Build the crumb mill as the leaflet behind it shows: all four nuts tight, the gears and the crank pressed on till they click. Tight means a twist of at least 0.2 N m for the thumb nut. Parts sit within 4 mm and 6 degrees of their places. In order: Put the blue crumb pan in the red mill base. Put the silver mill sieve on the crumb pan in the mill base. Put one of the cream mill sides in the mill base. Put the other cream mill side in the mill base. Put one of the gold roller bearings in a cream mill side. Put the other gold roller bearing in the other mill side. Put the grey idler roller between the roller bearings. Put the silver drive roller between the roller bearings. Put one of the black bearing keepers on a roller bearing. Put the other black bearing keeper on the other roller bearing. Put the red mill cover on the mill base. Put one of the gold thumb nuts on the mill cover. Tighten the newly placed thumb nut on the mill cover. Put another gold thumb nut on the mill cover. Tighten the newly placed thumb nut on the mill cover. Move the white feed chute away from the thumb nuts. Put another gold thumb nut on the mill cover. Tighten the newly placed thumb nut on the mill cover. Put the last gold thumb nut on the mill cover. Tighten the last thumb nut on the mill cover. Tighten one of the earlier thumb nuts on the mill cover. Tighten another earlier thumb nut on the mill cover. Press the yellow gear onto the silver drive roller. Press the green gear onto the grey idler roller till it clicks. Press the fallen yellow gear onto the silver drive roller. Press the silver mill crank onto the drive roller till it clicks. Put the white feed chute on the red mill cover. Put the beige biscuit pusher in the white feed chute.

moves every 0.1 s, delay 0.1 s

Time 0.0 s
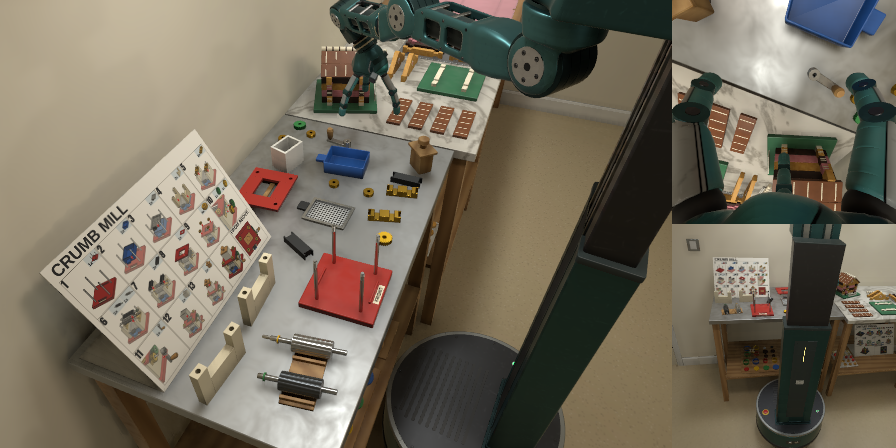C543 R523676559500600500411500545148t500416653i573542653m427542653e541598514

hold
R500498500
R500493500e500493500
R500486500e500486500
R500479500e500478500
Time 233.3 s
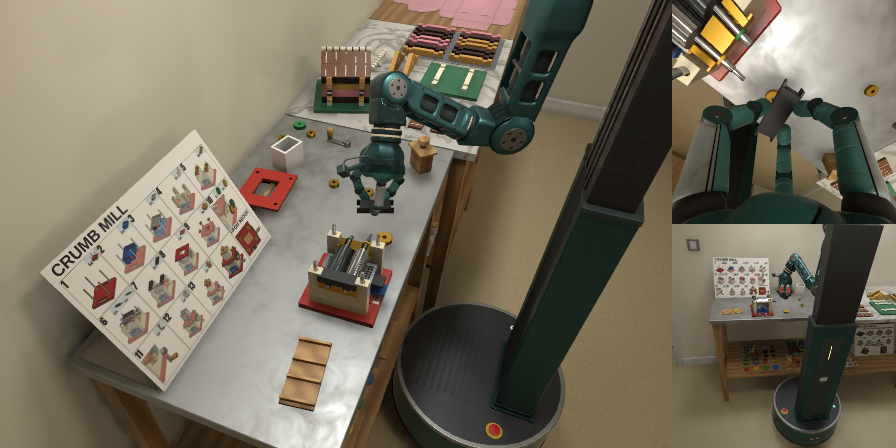C543 R522673453493600507508494600029t500474652i518511651m482511650e588640472

R488479471495514501500i497492497m503491497
R489484474495512502500i497492497m503491497
R493490484496507501500i497492498m503491497
Ri497492498m503491497
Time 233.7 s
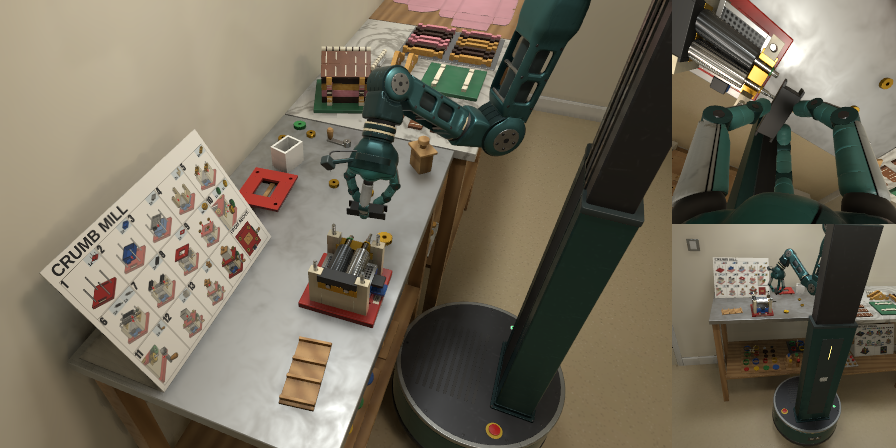C543 R518666442493600502524500597029t500474652i518511651m482511650e583639470

Ri497492498m503491497
Ri497492498m503491498
Ri497492497m503491497
Ri497492497m503491497
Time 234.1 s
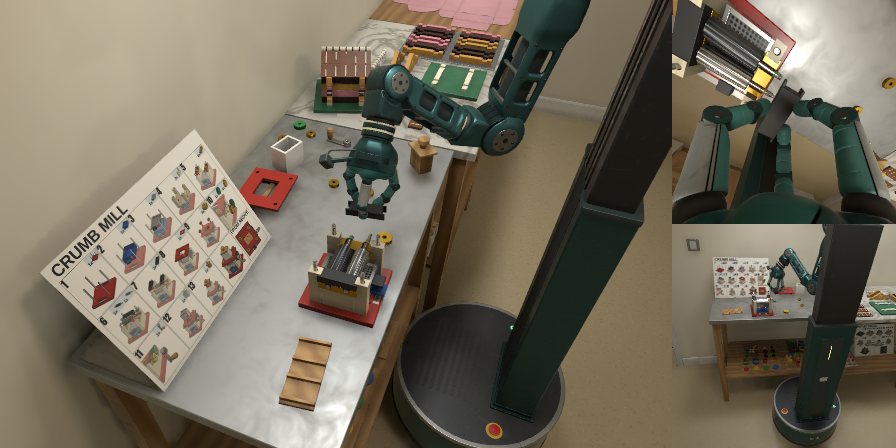C543 R518665442493600501524501597029t500474652i518511651m481511650e583639470

R498500495499502501500i497492497m503491497
R493500487498505502500i497492498m503491497
R491504483498506502500i497492498m503491497
R491512486498505502500i497492498m503491497
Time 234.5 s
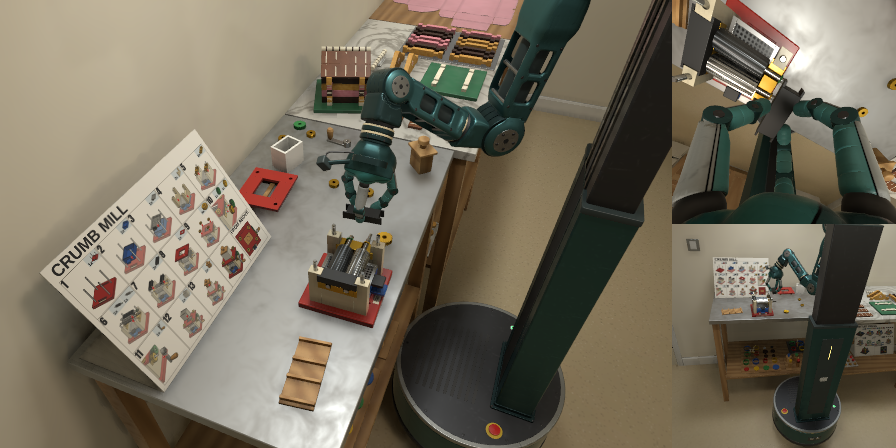C543 R515666437491600500530503595029t500474652i518511651m482511650e583639469

R494517491i497492497m503491497
R498516496499501501500i497492497m503491497
R500511499i497492497m503491497
R501505500i497492498m503491498
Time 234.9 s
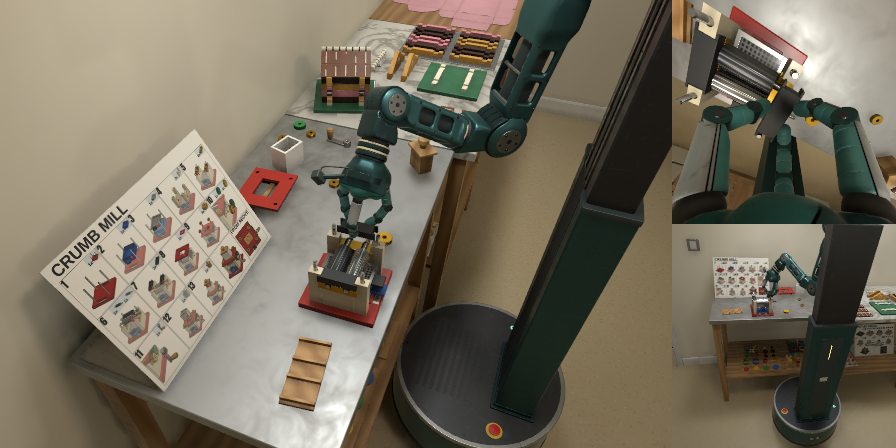C543 R514673435490599499532505594029t500474652i518511651m482511650e585639470

Rt500514495i497492498m503491498
R500500500i497492498m503491497
Ri497492498m503491497
Ri497492497m503491497
Ri497492497m503491497
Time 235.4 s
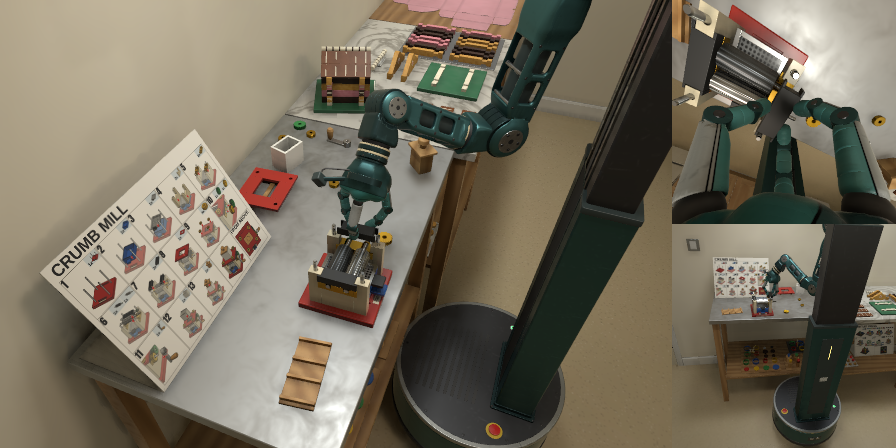C543 R514673435489599498532505594029t500474653i518511651m481511650e585639470

Ri497492497m503491497
Ri497492498m503491497
R499500499i497492498m503491497
R497501497501499499500i497492498m503491497
R496501496i497492497m503491497
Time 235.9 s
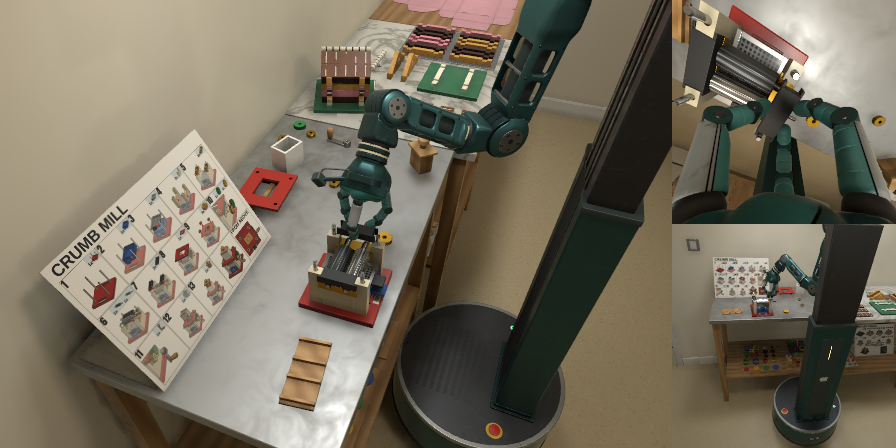C543 R513673434490599499532504595029t500474653i518511651m481511650e584639469

Ri497492497m503491497
R500501499i497492497m503491497
R501502500i497492498m503491497
Ri497492498m503491497
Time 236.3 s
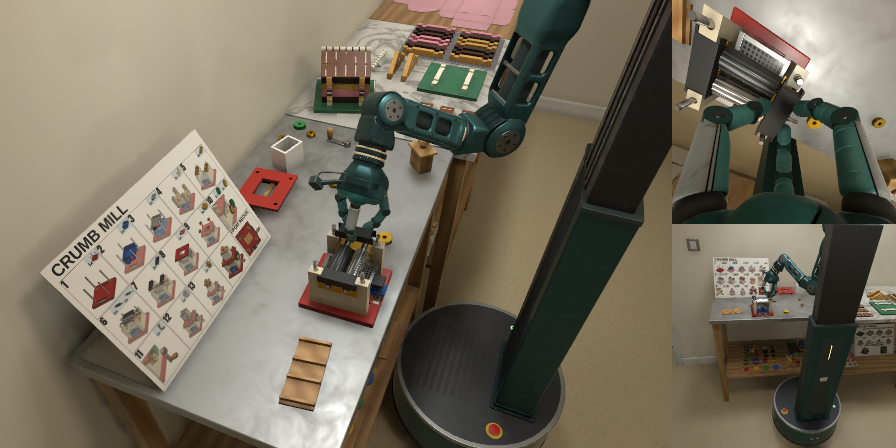C543 R513674433490600499532504595029t500474653i518511651m481511650e584639469

R500501501i497492498m503491497
Ri497492497m503491497
Ri497492497m503491497
Ri497492497m503491497
Ri497492497m503491497
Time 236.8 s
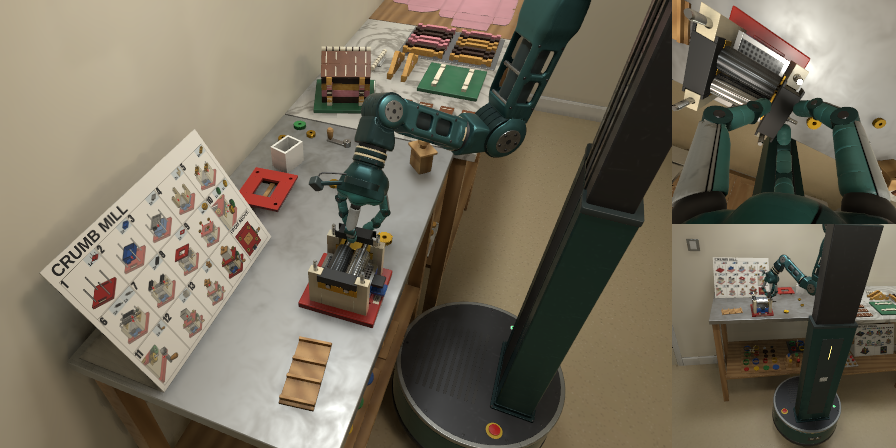C543 R513674434490600499532504595029t500474653i518511651m481511650e584639469

Ri497492498m503491497
Ri497492498m503491497
Ri497492498m503491497
R500499500500500501500i497492497m503491497
R500499500501500503500i497492497m503491497
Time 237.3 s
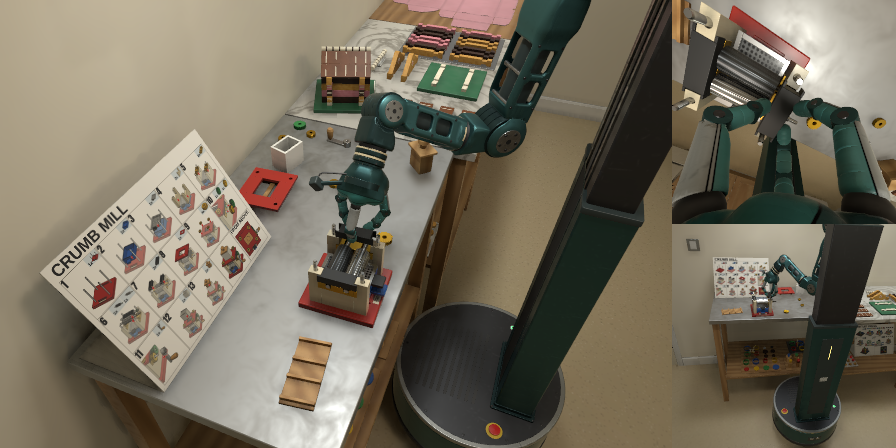C543 R513674434490599499532504595029t500474653i518511651m481511650e584639469

R501500500502500505500i497492497m503491497
R502500500502500506500i497492497m503491497
R501499499501500504500i497492498m503491497
Ri497492498m503491497
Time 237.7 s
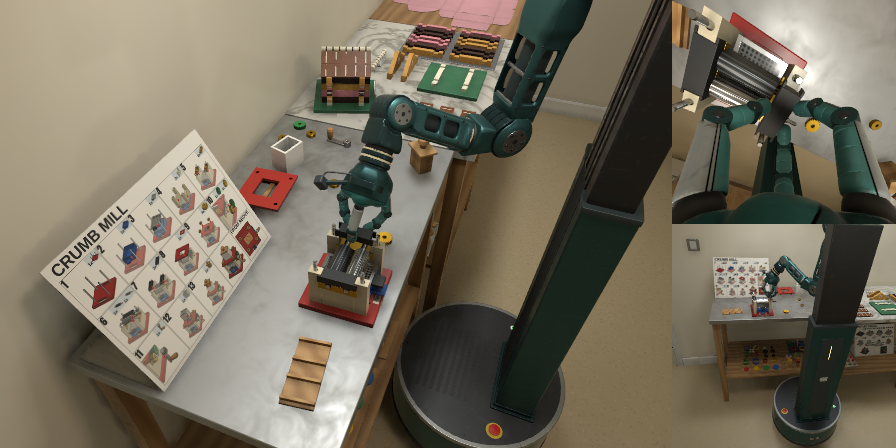C543 R513674434483599501531504595029t500474653i518511651m481511650e587639470

R500502500i497492498m503491497
R500504500i497492497m503491497
R501504500i497492497m503491497
Ri497492497m503491497
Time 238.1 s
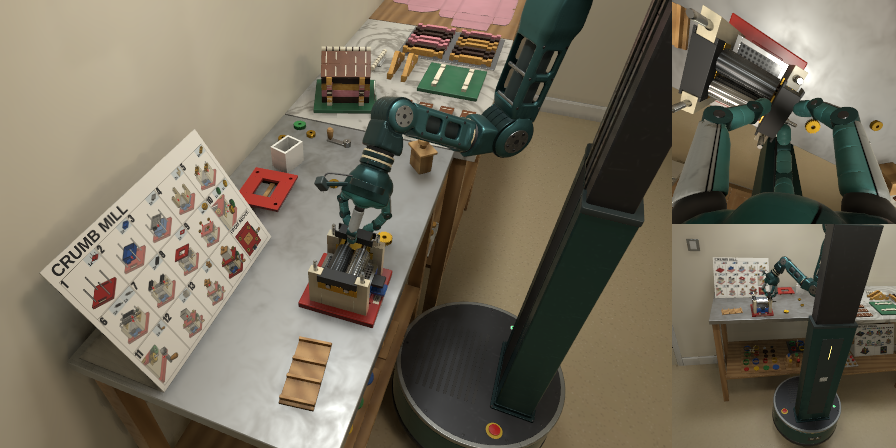C543 R513675433483599501531504595029t500474653i518511651m481511650e588640470

Ri497492497m503491497
Ri497492498m503491498
R500500500i497492498m503491497
R499501500499500497500i497492498m503491497
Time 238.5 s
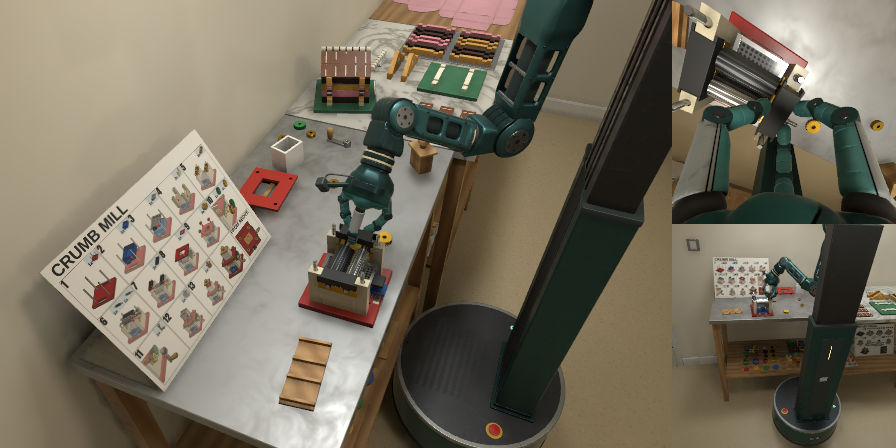C543 R513675433483599501531504595029t500474653i518511651m481511651e588640470

R499502500498500495500i497492498m503491497
R499502501498500494500i497492497m503491497
R499501501498500496500i497492497m503491497
R499500500499500498500i497492497m503491497
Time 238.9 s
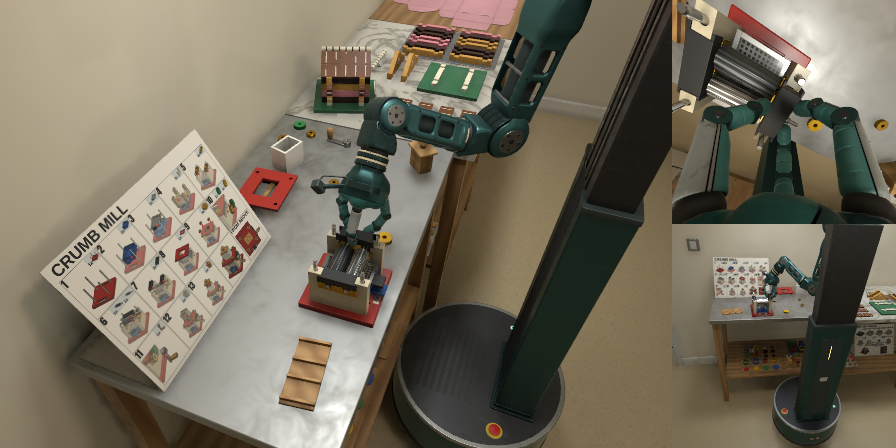C543 R513676434490599499532504595029t500474653i518511651m481511650e585639469

Ri497492497m503491497
Ri497492498m503491497
Ri497492498m503491497
Ri497492498m503491497
Ri497492497m503491497
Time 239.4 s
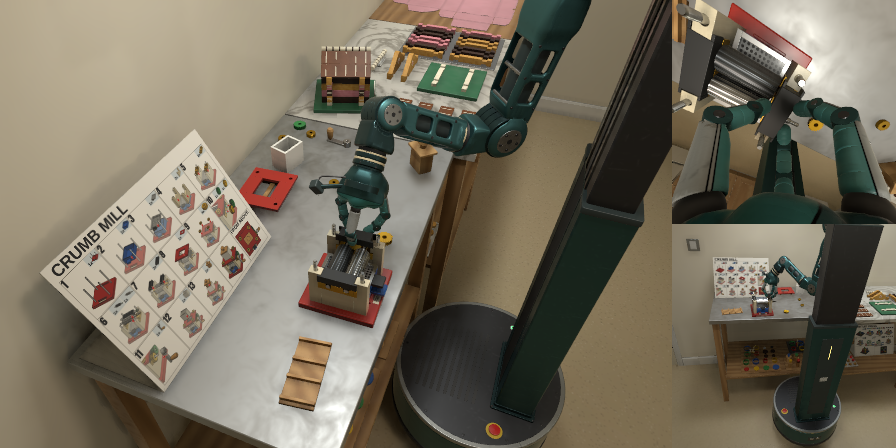C543 R513676433491600498532504595029t500474653i518511651m481511650e584639469

Ri497492497m503491497
Ri497492497m503491497
R500502500i497492498m503491497
R500506500i497492498m503491497
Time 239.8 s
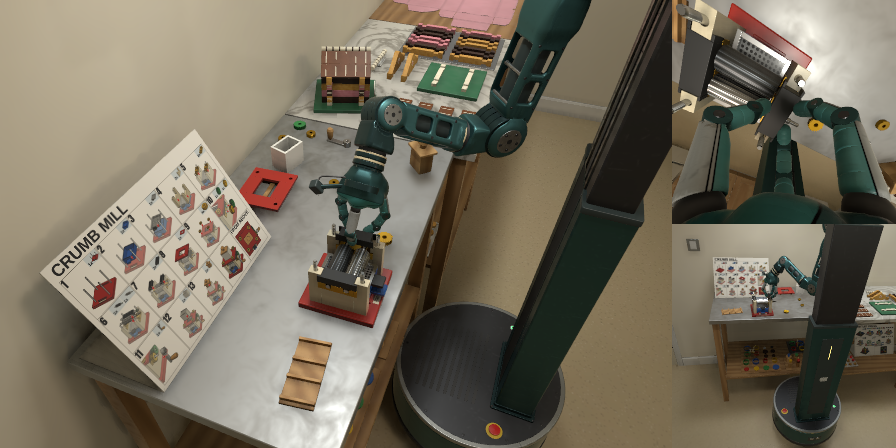C543 R513677433491600499532504595029t500474653i518511651m481511650e584639469

R500508500i497492498m503491497
R500508500t500513495i491495495m508495496
R500506500
hold
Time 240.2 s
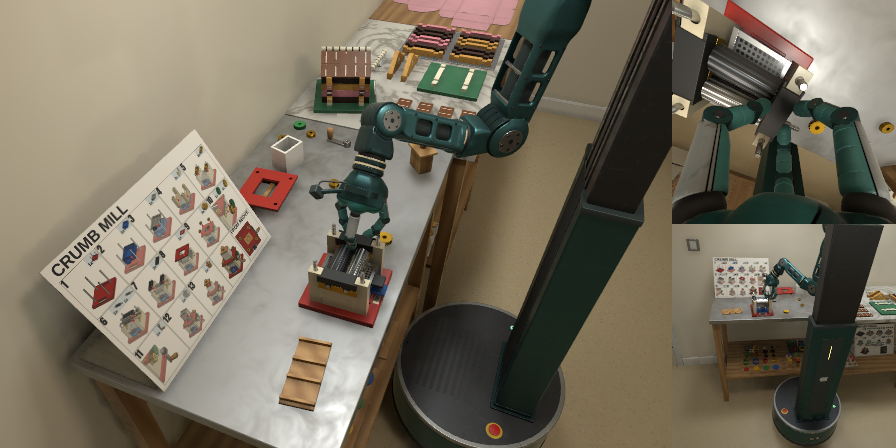C543 R513680433491600498532505595029t500474653i518510650m482511650e585639470

hold
hold
Rt500510496i493496497m506496497
Rt500501498i502501500m498501500
Rt500492500i512507502m489507502
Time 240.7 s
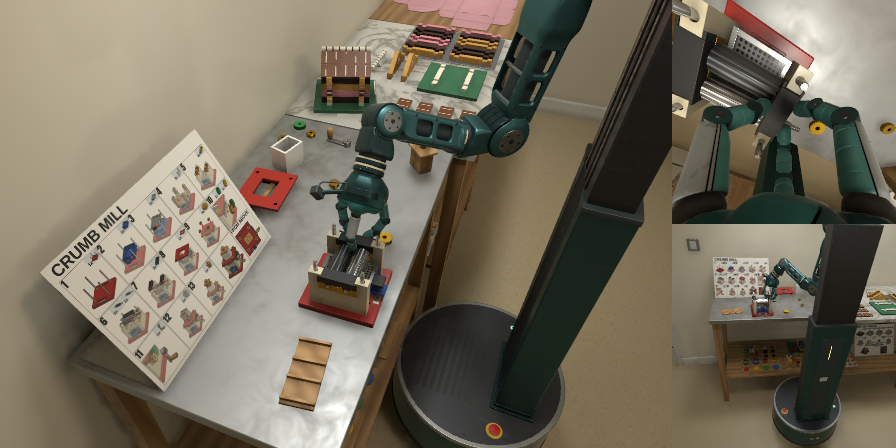C543 R513680433491600498532505595029t500474652i518510650m482511650e585639470

Rt500489500i515509502m486508502
Rt500488501i515509502m486508502
Rt500490501i507504501m493504501
Rt500494500i502501500
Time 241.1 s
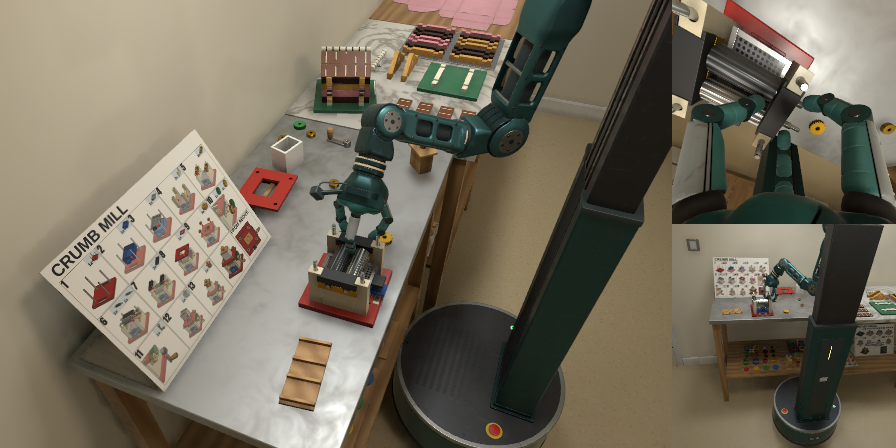C543 R513680433491600498532504595059t500462652i533519652m468519652e585639470

hold
Rt500499500
Rt500503500
hold
Rt500504500
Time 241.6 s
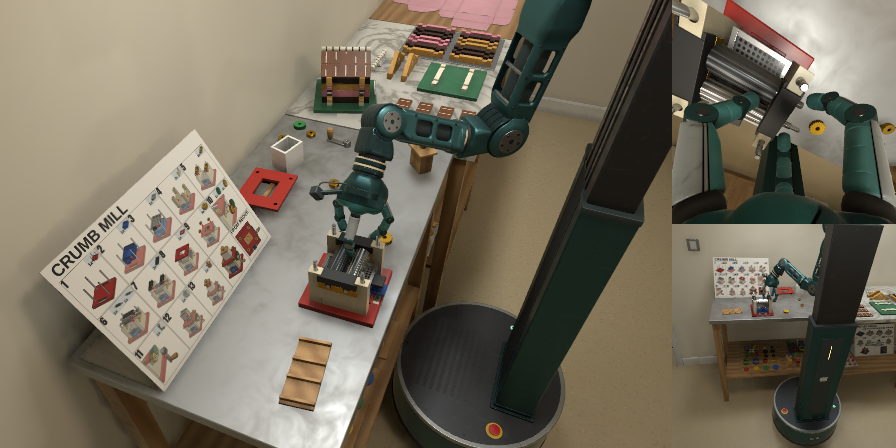C543 R513680433491600498532504595062t500460653i534519652m467519653e585639470

hold
R500497500t500502500
R500490500
R500483500
R500479500t500499500
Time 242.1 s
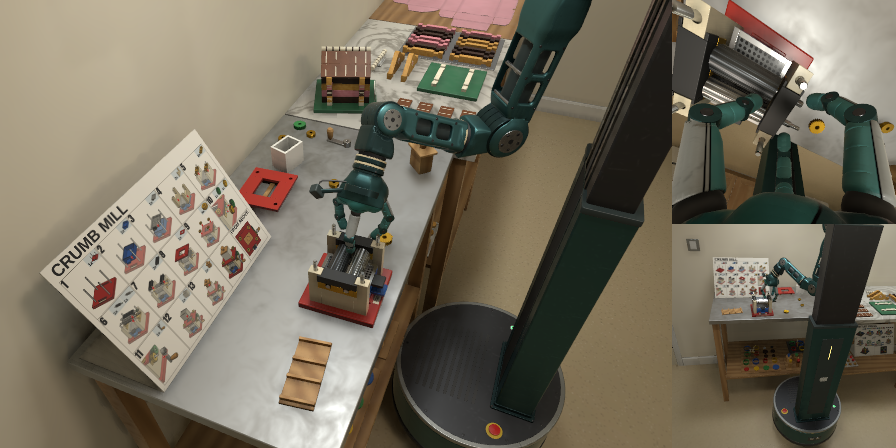C543 R513677433491600498532504595060t500463652i534519652m467519653e584639469

R500482500
hold
R500498500
hold
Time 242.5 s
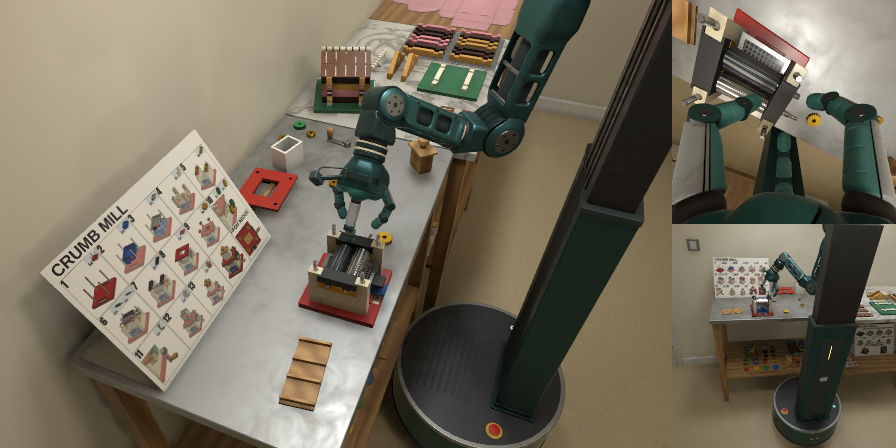C543 R513671433491600499532504595061t500462652i534519652m467519653e583639469

hold
Rt500496501i503502501m497502501
Rt500478502i518511502m482511502
Rt500454497i540523497m460523497
Rt500444487i548528489m448530487
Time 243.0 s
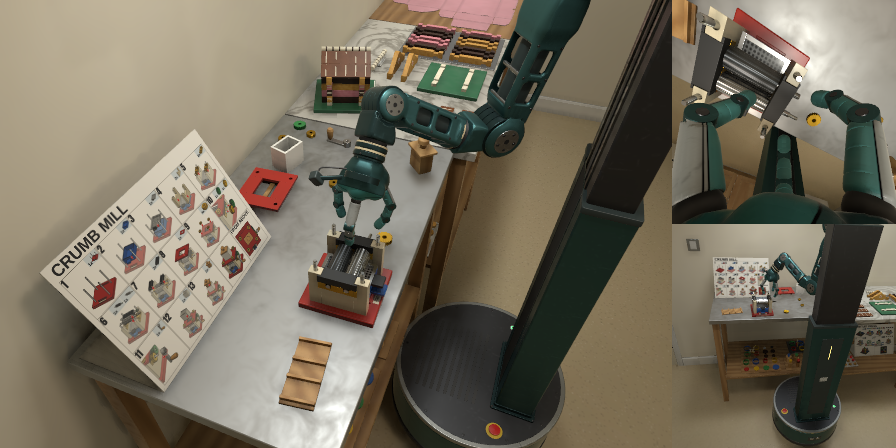C543 R513671433491600498532504595104t500438655i551530655m449530655e583639469

Rt500453481i543525482m457525482
Rt500474485
hold
hold
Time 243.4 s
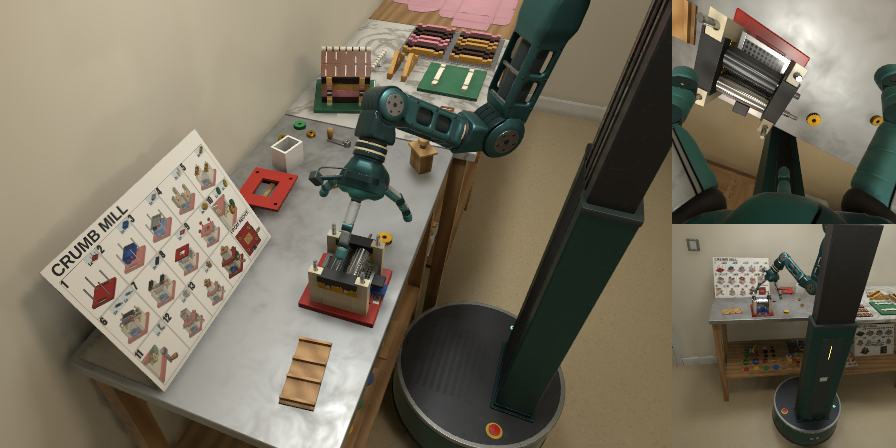C543 R513671433491600498532504595148t500394639i592553639m407554638e583639469

hold
R496492505t500512509i498499501m502499501
R491483511500500499500t500515512i493496505m508496505
R484479518t500514510i489494508m511494508
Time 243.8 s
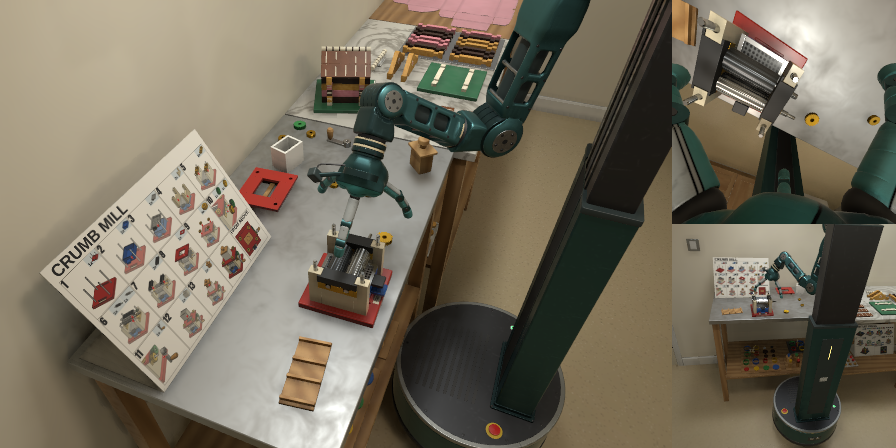C543 R511668436491600498532504595148t500401644i590552640m409553640e580638469

R478478524501499498500t500511507i490494508m510494508
R473477531t500510505i491495507m509495507
R469477535t500507504i490494507m511494508
R467478537500500498500t500498498i495497502m505497502
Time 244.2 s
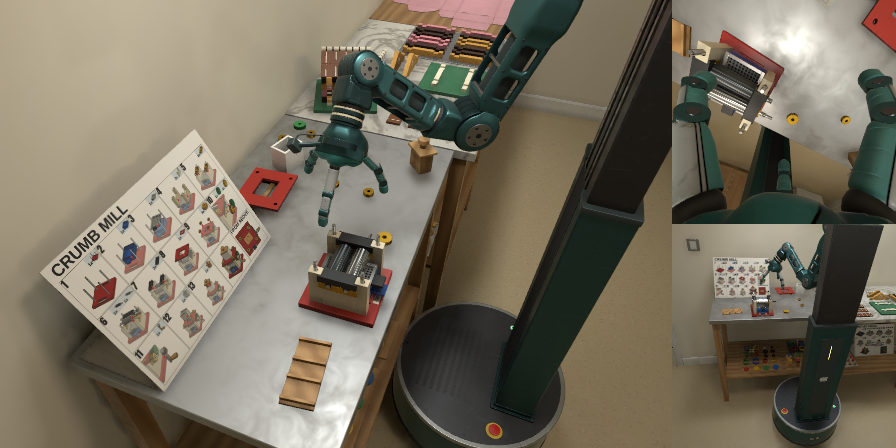C543 R498657450493600499531503595148t500415652i577544650m423545650e566634471

R468479538t500495497i498499501m502499501
R467479538501500499500t500499500i498499502m503498502
R467481538501499499500t500502502i498499502m502499502
R467482538t500501501i499499500m501500500
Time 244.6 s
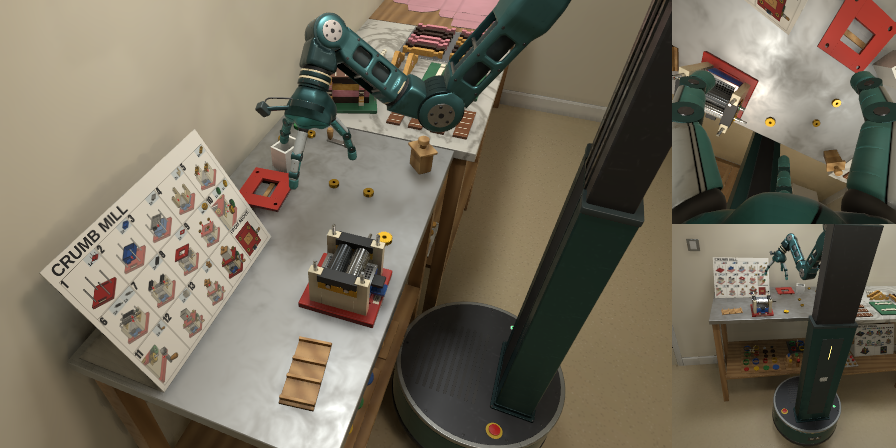C543 R485649465495600499530502595148t500412651i575543652m425543651e550625477

R466483539500500499500t500507503i492495503m508496503
R466483539500500499500t500503501i499500500m501499500
R466485539501500499500
R467487538501500499500m498501499
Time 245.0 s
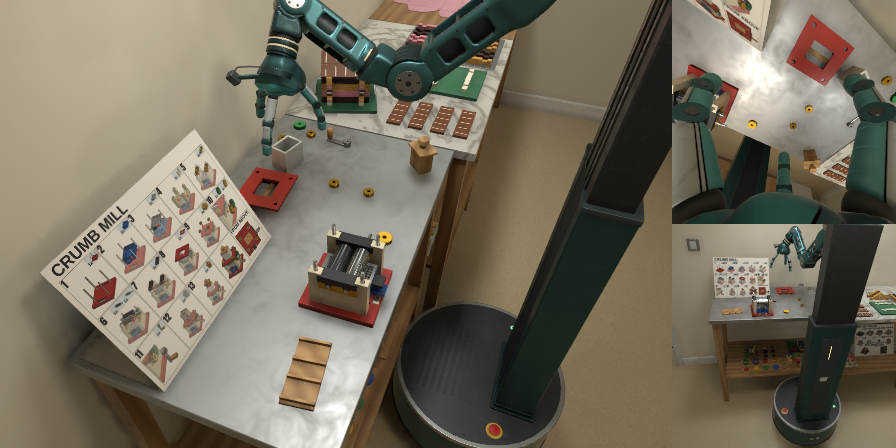C543 R470642482498600499530502595148t500416652i572542652m428542652e536612487

R468490537501500499500
R472498532501499499500
R477505526501499499500
R487505515
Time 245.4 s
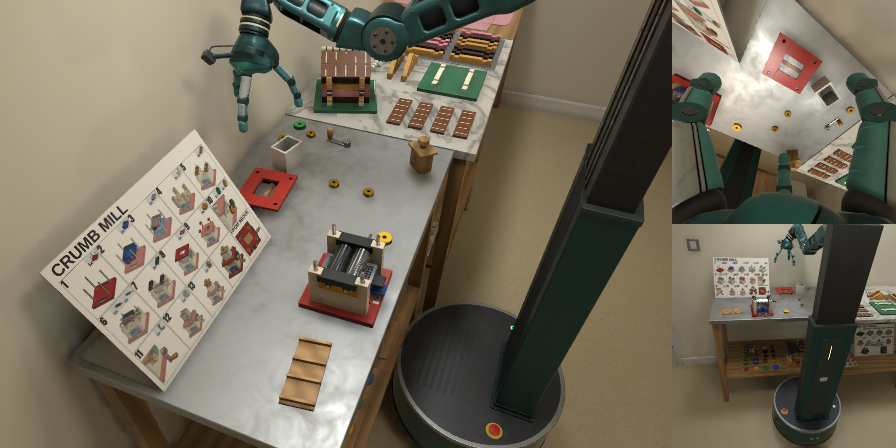C543 R458641496500600500529500596148t500416652i573542652m427542652e525595494

hold
R500500500
hold
hold
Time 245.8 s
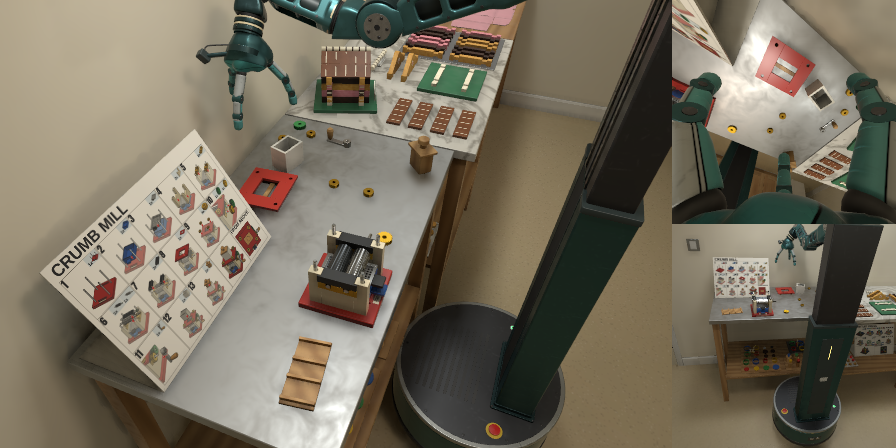C543 R457641497500600500529500596148t500416652i573542652m427542652e524593495

R500501500
R500504500
R500508499e500507500
R500513499e499514500
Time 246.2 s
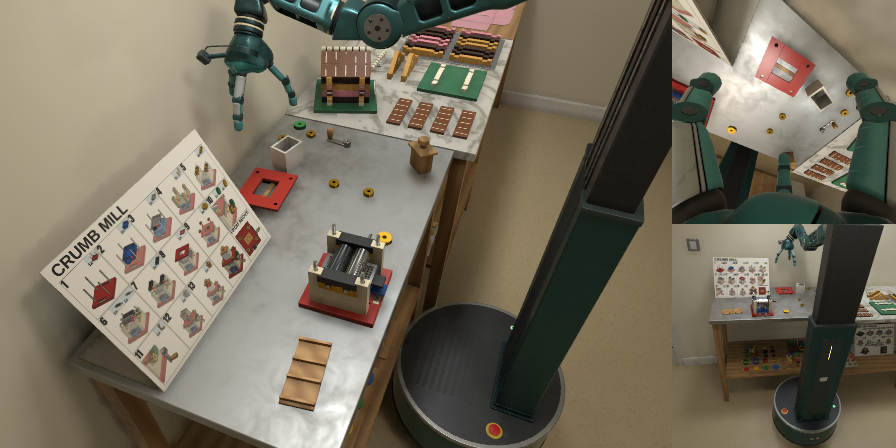C543 R457643497500600500529500596148t500416652i573542652m427542652e525595495

R500518500e499519500
R500522500e500520500
R500524500e500520500
R500522500e500519500
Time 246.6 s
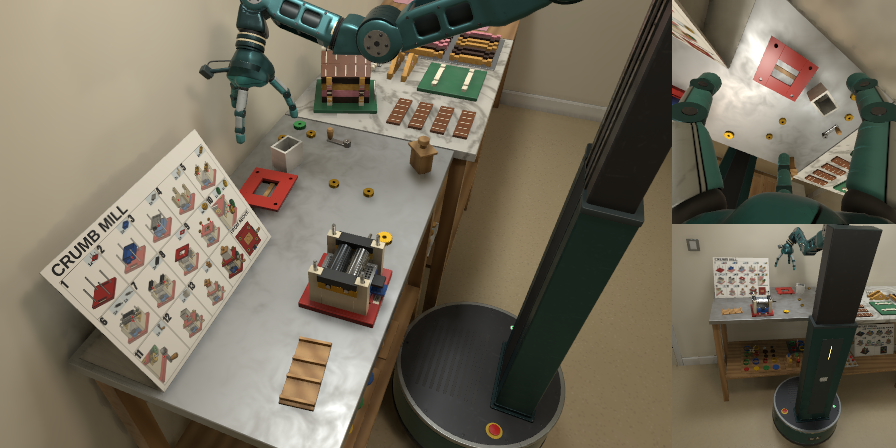C543 R457653497500600500529500596148t500416652i573542652m427542652e525603495

R500519500e500519500
R500517500e500519501
R500519500e500519501
R500519500e500519501
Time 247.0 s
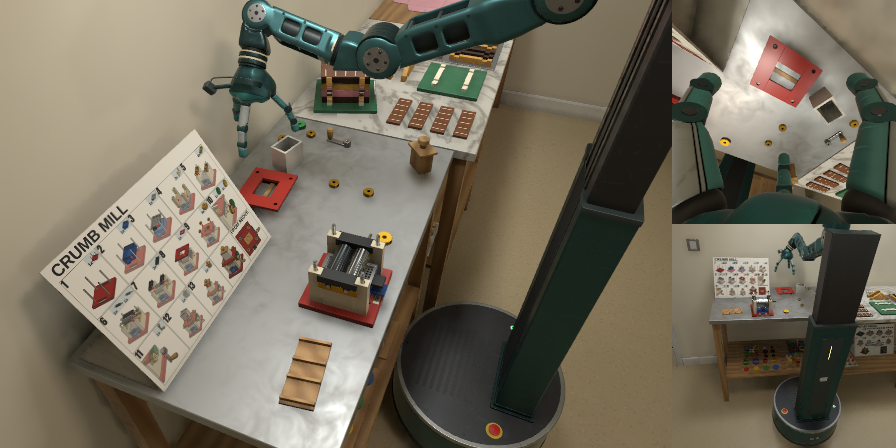C543 R457660497500600500529500596148t500416652i573542652m427542652e525611495

R500518500e500519500
R500519500e500519500
R500519500e500519500
R500518500e500519501
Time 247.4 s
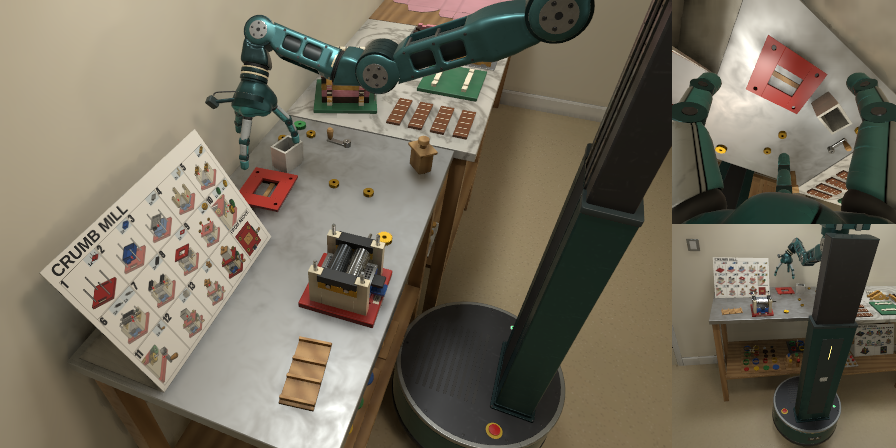C543 R457669497500600500529500596148t500416652i573542652m427542652e525620495

R500519500e500519501
R500518500e500519500
R500519500e500519500
R500519500e500519500
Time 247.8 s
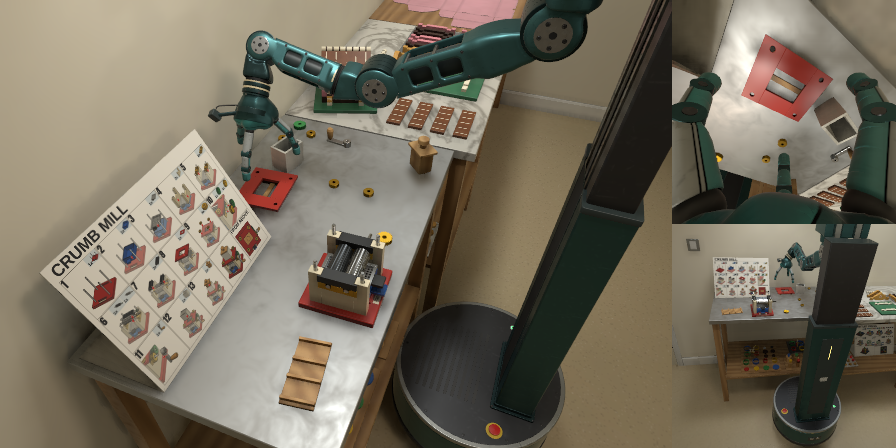C543 R457677497500600500529500596148t500416652i573542652m427542652e525628495

R500519500e500519500
R500519500e500519500
R500518500e500519500
R500518500e500519501
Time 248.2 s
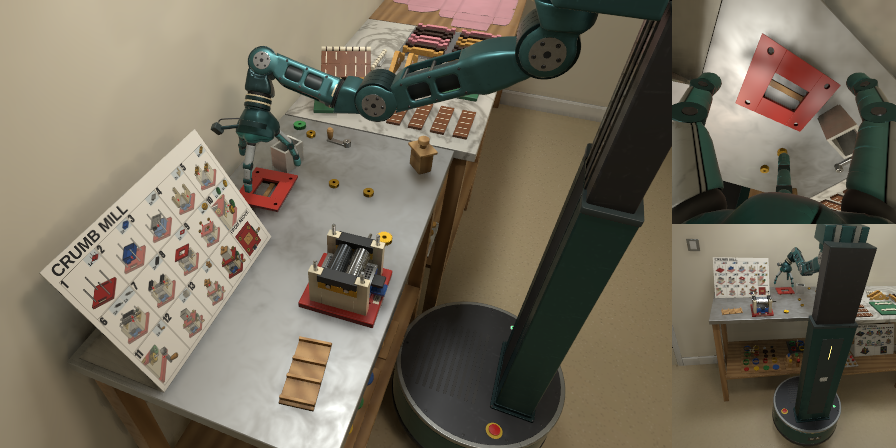C543 R457686497500600500529500596148t500416652i573542652m427542652e525637495

R500516500e499519501
R500512500e499517501
R500506500
hold
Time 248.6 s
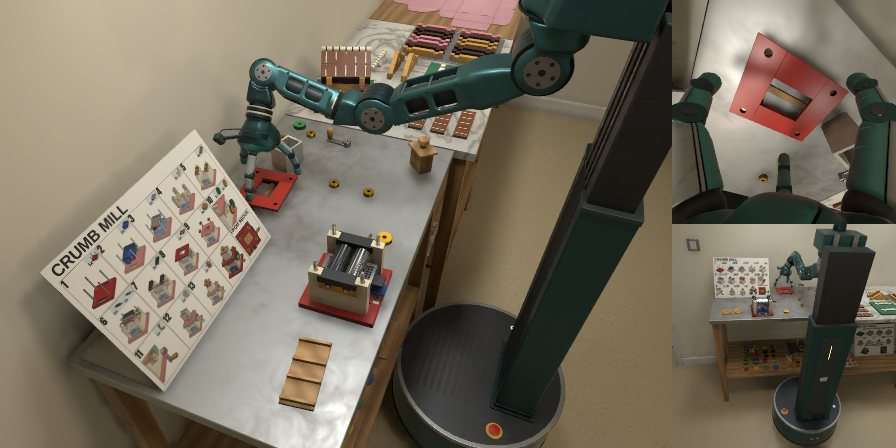C543 R457691497500600500529500596148t500416652i573542652m427542652e524643495

hold
R501501500
hold
hold
hold
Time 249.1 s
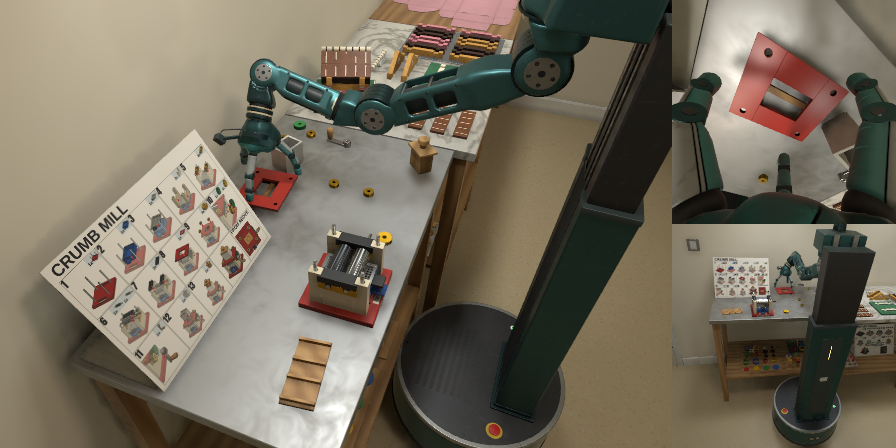C543 R457691497500600500529500596148t500416652i573542652m427542652e525643495

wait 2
R501508500
R501516501
R501519501
R500517501
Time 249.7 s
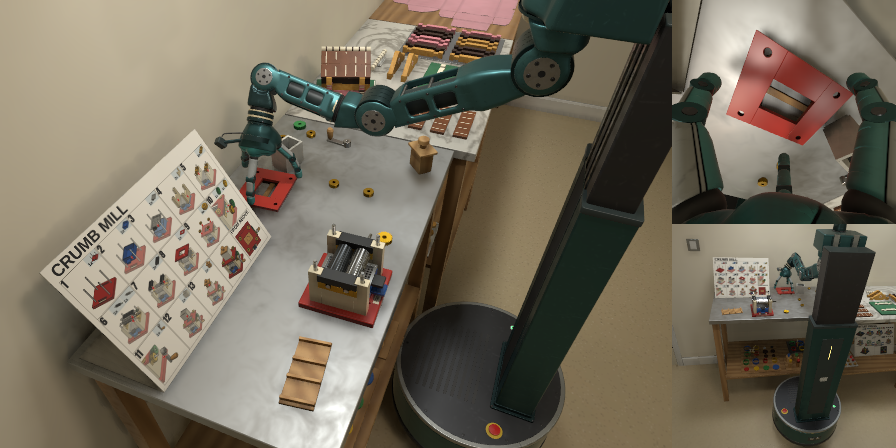C543 R457696497500600500529500596148t500416652i573542652m427542652e525644495

R500514500
R500510500
R500506500
R500502500499500500500
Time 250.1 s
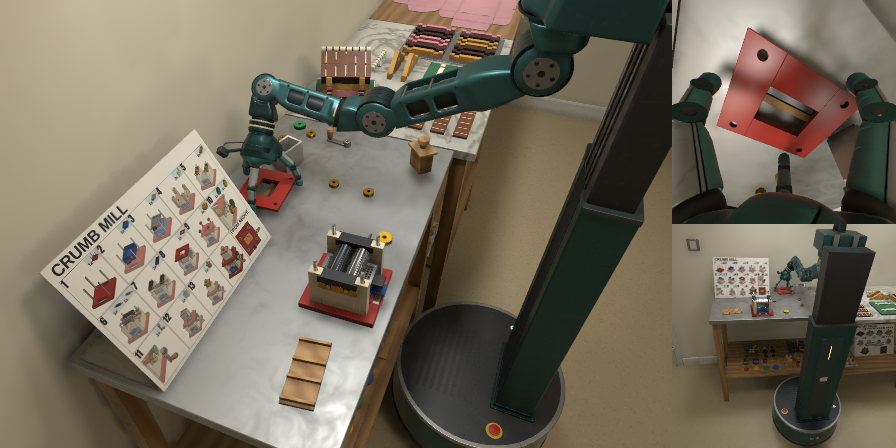C543 R457701497500600500529500596148t500416652i573542652m427542652e525645495

R500500500
Rt500504501i497498501m504498501
Rt500507501i495497501m506497501
Rt500506500i495497500
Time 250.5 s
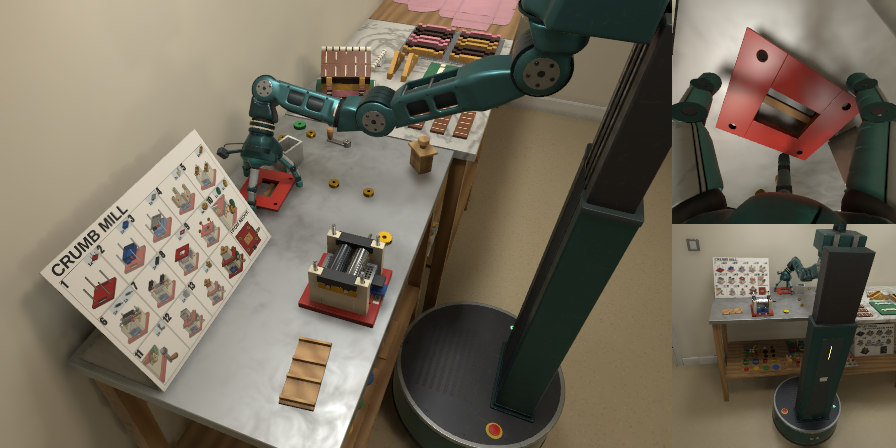C543 R457701497500600499529501596148t500418653i572541652m429541652e525644495

Ri496498500m504498500
Rt500502500i501500500m504498500
Rt500502500
Rt500503500m499500500
Rt500501500i499500500m501500500
Rt500504502i492495503m508495502
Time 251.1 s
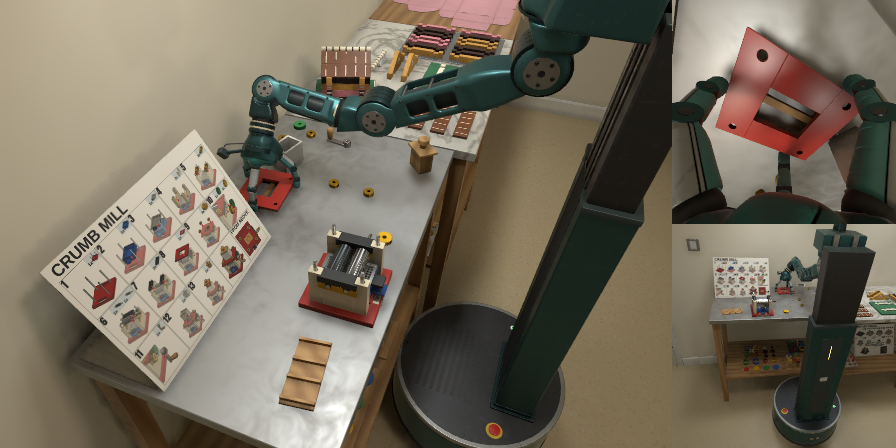C543 R457701497500600499529501596139t500424652i570540652m434538652e525645495

Rt500509503i484491504m516491503
Rt500514503i480488504m520488503
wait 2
R500498501t500512501
R500497501
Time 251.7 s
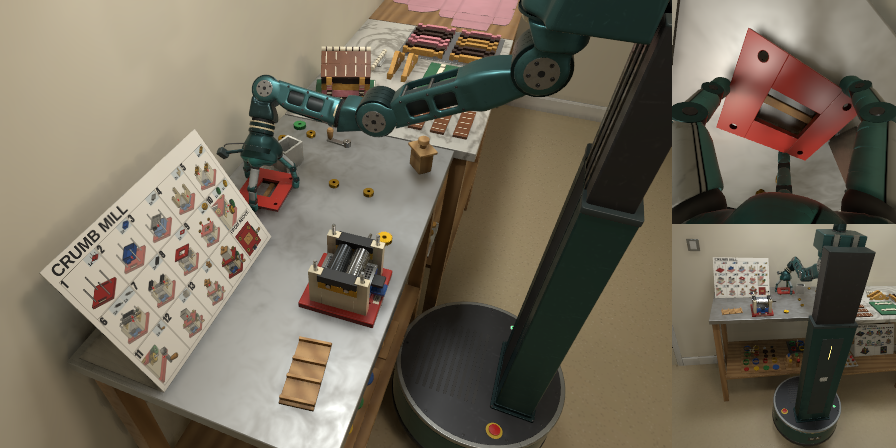C543 R457701497500600499529501596134t500426654i567539653m436537653e525644495

R500497500
hold
hold
hold
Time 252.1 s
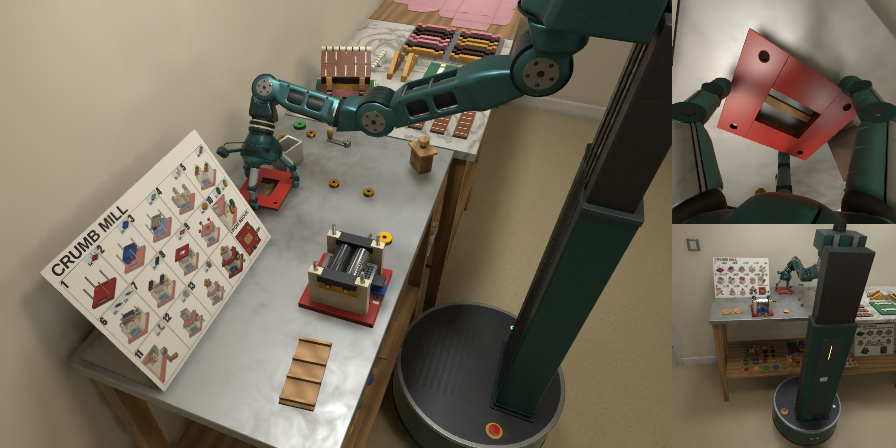C543 R457700497500600499529501596133t500427654i567539653m436537653e525645495

R500497500
R500492500e500493500
R500484500e500485500
R500477500e500480500
